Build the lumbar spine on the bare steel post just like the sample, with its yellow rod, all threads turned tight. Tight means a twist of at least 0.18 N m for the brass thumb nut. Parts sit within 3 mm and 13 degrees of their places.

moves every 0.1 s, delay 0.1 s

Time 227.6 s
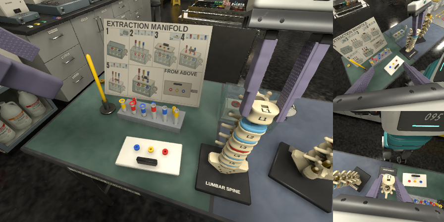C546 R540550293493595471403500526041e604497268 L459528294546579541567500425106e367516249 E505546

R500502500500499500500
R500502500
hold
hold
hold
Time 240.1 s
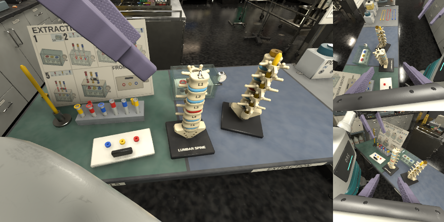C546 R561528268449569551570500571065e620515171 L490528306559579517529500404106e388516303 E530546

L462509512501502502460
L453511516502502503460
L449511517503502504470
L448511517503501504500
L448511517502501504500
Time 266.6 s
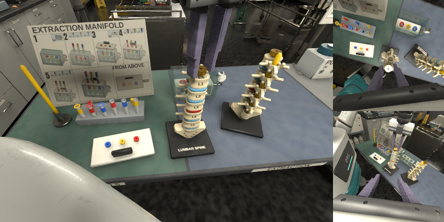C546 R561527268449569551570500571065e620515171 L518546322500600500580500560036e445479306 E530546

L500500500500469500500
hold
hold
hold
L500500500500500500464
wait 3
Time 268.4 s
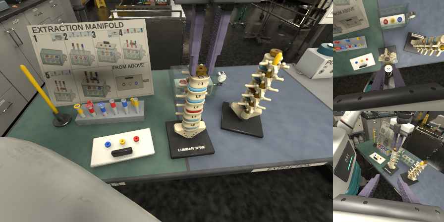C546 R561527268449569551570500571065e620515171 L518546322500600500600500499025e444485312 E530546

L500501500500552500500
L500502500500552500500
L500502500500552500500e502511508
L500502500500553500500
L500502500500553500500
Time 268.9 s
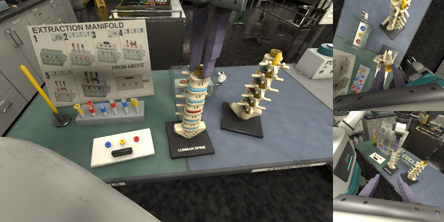C546 R561528268449569551571499571065e620515171 L518547322501600500554500416025e444492318 E530546

L500502500500552501500
L500502500500552501500e503509506
L500502500500553500500
L500502500500553500500
L500502500500552500500
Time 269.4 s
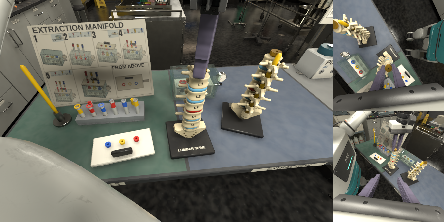C546 R561527268449569551570499571065e620515172 L518547322500600500458500409025e445498322 E530546

L500502500500552500500e501502501
L500502500500553500500e500498499
L500502500500553501500e501500500
L500502500500553501500e501499500
L500502500500552500500
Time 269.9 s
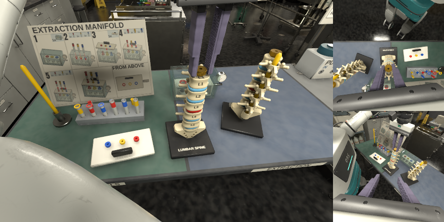C546 R561527268449569551570499571065e620515171 L518547322500600500401500486025e446500323 E530546

L500502500500552500500e500499499
L500502500500553500500
L500502500500553500500e502505503
L500502500500553501500
L500502500500552500500
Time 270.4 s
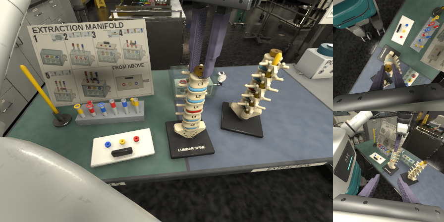C546 R561527268449569551570500571065e620515172 L518547322500600500427500569025e446501324 E530546

L500502500500540500500
L500502500500520500500
hold
hold
L500502500500499500511
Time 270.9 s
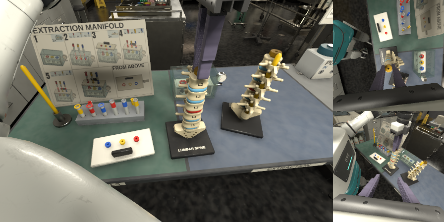C546 R561528268449569551570499571065e620515171 L518547322500600500486500599025e447505326 E530546

hold
hold
hold
L500501500500496500500
L500499500500478501500e499493496
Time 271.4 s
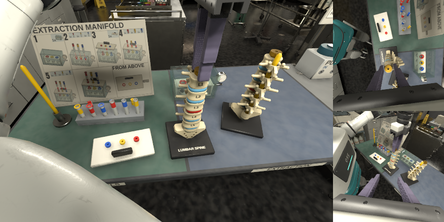C546 R561528268449569551570500571065e620515171 L518547322500600500486500599036e447505326 E530546

L500499500500458500500
L500498499500450500500
L500499500500448500500e497488494
L500499500500448500500
L500500500500448500500
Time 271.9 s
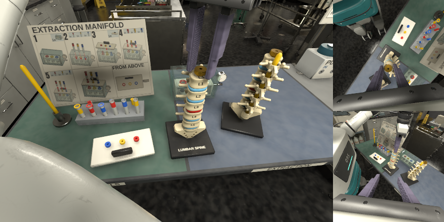C546 R561527268449569551570499571065e620515171 L518547322500600500418500557036e446500323 E530546

L500500500500448500500e497489494
L501500500500448500500
L500500500500448500500
L500500500500448500500e497489492
L500499500500448499500
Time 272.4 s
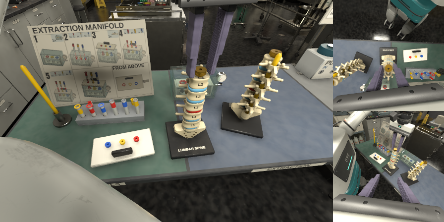C546 R561528268449569551570499571065e620515171 L518547322500600500404499472036e445495320 E530546

L500499500500447499500
L500500500500447500500e498488491
L500501500500448500500
L500500500500448500500
L500500500500448500500e500487488
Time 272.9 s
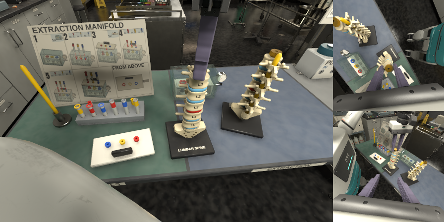C546 R561528268449569551570500571065e620515171 L518547322500600500481500402036e444489315 E530546

L500500500500448500500
L500499500500448500500
L500500500500448500500e502486487
L500500500500448500500
L500500500500448500500e502491490
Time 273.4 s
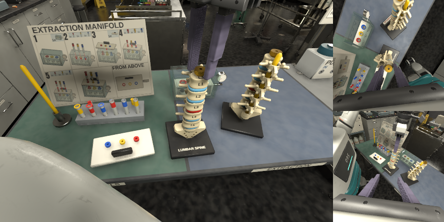C546 R561527268449569551570500571065e620515171 L518547322500600500565500424036e444482309 E530546

L500500500500448500500e502495494
L500500500500448500500e501498498
L500500500501448500500e500501501
L500500500500448500500e501500499
L500500500500448500500e501500500
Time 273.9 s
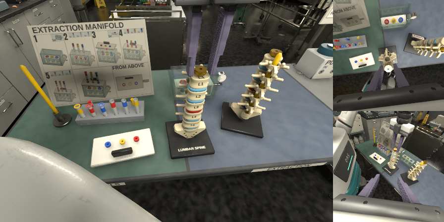C546 R561527268449569551570500571065e620515171 L518547322500600500598500522036e445479306 E530546

L500500500500448501500e501501502
L500500500500452500500e501499500
L500500500500470500500
L500500500500489500500
L500500500
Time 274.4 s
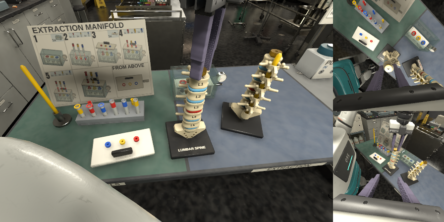C546 R561528268449569551570499571065e620515171 L518547322500600500555500583036e445479305 E530546

hold
L500500500500501500464
hold
hold
hold
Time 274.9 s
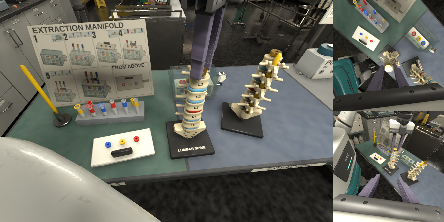C546 R561528268449569551570500571065e620515171 L518547322500600500555500583025e445478305 E530546

hold
hold
L500500500500503500500
L500500500500522500500
L500500500500542500500
L500500500500550500500
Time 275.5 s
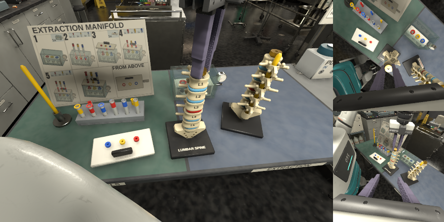C546 R561528268449569551570500571065e620515171 L518547322500600500567500575024e445480307 E530546

L500500500500552500500
L500500500500552500500
L500500500500552500500e499511510
L500501500500552500500
L500501500500552500500
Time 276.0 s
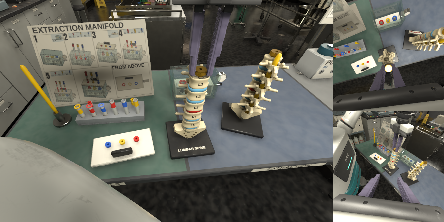C546 R561528268449569551570500571065e620515171 L518547322500600501600500497024e444487314 E530546

L500502500500552500500
L500502500500553500500e501511508
L500502500500553500500
L500503500500552500500
L500503500500552501500
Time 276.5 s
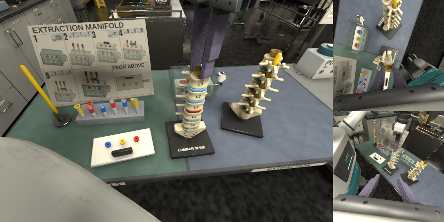C546 R561528268449569551570499571065e620515171 L518547322501600500543500410024e444493319 E530546

L500503500500552501500e503510507
L500503500500552500500
L500503500500553500500
L500503500500553501500
L500503500500552501500e502503501
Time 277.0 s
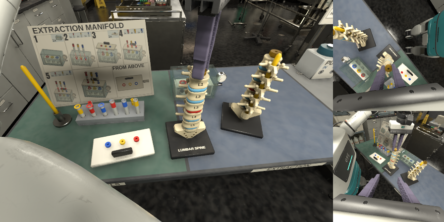C546 R561528268449569551570499571065e620515171 L518547322501600500448501415024e445500323 E530546

L500503500500552501500e500499499
L500503500500552501500e501501500
L500503500500552501500e500500500
L500503500500553501500
L500503500500553501500e500499499
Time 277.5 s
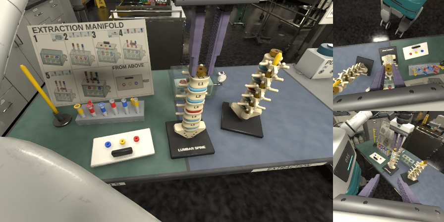C546 R561527268449569551570499571065e620515171 L518547322500600500400500497024e446500323 E530546

L500503500500552501500
L500503500500552501500e502504502
L500503500500553501500
L500503500500552501500
L500503500500548501500
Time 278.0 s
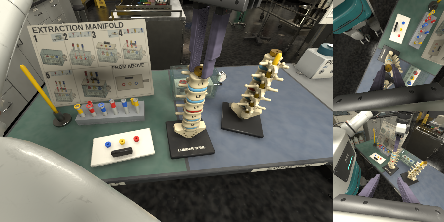C546 R561527268449569551570499571065e620515171 L518547322500600500435500576024e447503324 E530546

L500503500500530500500
L500503500500511500500
hold
hold
L500503500500500501512
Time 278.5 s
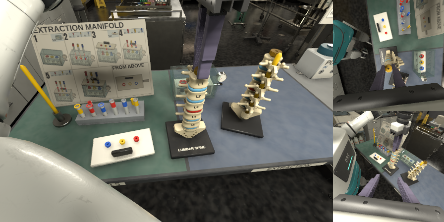C546 R561527268449569551570499571065e620515172 L518547322500600500486500599024e448506326 E530546

Le499497499
hold
hold
L500500499500496500500
L500499499500478500500
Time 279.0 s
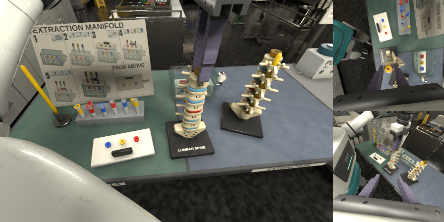C546 R561528268449569551570500571065e620515171 L518548322500600500487500599036e447505326 E530546

L500499500500459500500
L500499500500450500500e494482490
L500498500500448500500e493478488
L500498500500448500500
L500500500500449500500e497488493
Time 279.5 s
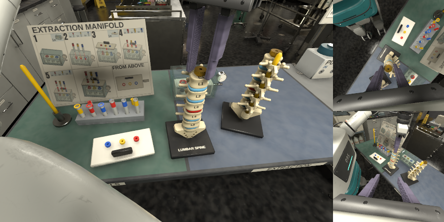C546 R561527268449569551570500571065e620515172 L518547322500600500419500558036e446499322 E530546

L500501500500449500500
L500500500500449499500
L500499500500449499500e497489492
L500500500500448500500
L501500500500448500500
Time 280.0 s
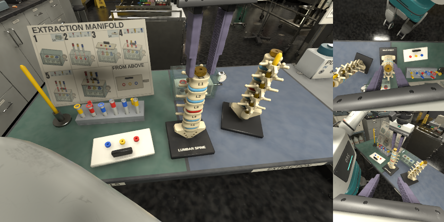C546 R561527268449569551570500571065e620515171 L518547322500600500406500465036e444493318 E530546

L500500500500449500500e499488491
L500500500500449500500
L500500500500449500500
L500500500500449500500
L500499500500448500500
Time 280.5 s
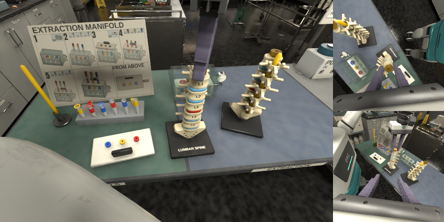C546 R561527268449569551570499571065e620515171 L518547322500600500467500406036e444487314 E530546

L500500500500448500500
L500500500501449500500
L500500500501449500500e502486486
L500500500500449500500
L500500500500449500500e501495494
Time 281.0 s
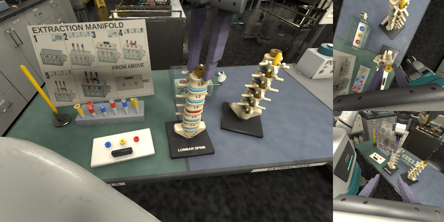C546 R561528268449569551570500571065e620515171 L518547322500600500568500426036e444481308 E530546

L500500500500449500500e500499498
L500500500500449500500e500500500
L500500500500448500500e500501501
L500500500500448500500e500499499
L500500500500449500500e500500500
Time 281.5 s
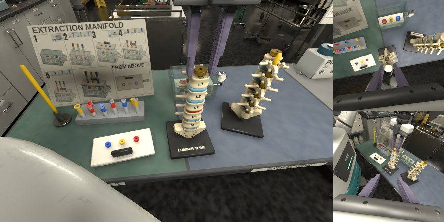C546 R561527268449569551570500571065e620515171 L518547322500600500599500515036e445479306 E530546

L500500500500449500500e501499499
L499500500500452500500e501499500
L500500500500470500500
hold
L500500500500499501500
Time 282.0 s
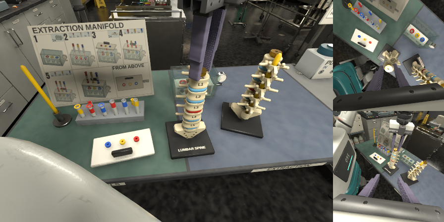C546 R561528268449569551570499571065e620515171 L518547322500600500562500578036e445479306 E530546

hold
L500500500500500500500
L500500500500500500464
hold
hold
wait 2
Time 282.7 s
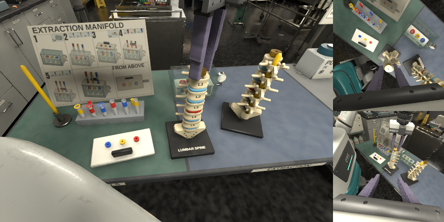C546 R561528268449569551570500571065e620515171 L518547322500600500562500579036e445479305 E530546

hold
L500500500500504500500
L500500500500521500500
L500500500500540500500
L500500500500549500500
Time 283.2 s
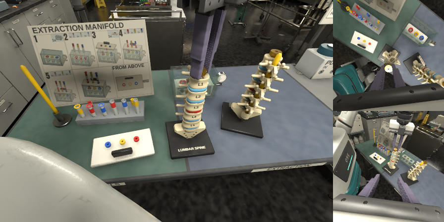C546 R561528268449569551570500571065e620515171 L518547322499600500572500569025e445480307 E530546

L500500500500551500500
L500500500499551500500
L500500500499551500500
L500501500500551500500e499511509
L500501500500550500500
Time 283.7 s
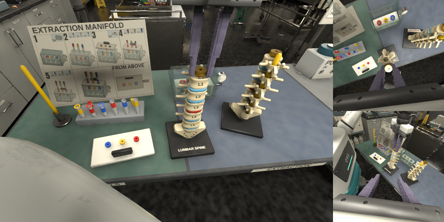C546 R561528268449569551570499571065e620515171 L518547322500600500600500491025e444487314 E530546

L500502500499550500500
L500502500499551500500
L500503500500551500500e500511508
L500503500500551500500
L500503500499551500500
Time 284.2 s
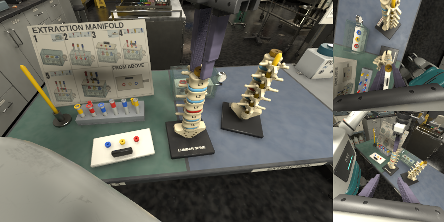C546 R561528268449569551570499571065e620515171 L518547322500600501541500409025e444493319 E530546

L500503500499551500500
L500503500500551500500e502509506
L500503500500551500500
L500503500500551500500
L500503500500551501500e503508504
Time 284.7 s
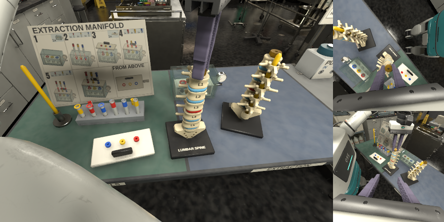C546 R561528268449569551570499571065e620515171 L518547322501600500448500415025e445499323 E530546

L500502500500551501500e501500500
L500502499500551500500
L500502499500552500500e500501500
L500502500500552501500e500499499
L500501500500551501500e501500500
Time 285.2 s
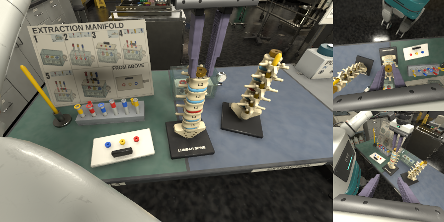C546 R561528268449569551570499571065e620515171 L518548322501600500401501484026e446501324 E530546

L500501500500551500500e500498499
L500501500500552500500
L500500500500552500500
L500500500500551500500e503508504
L500501500500548500500
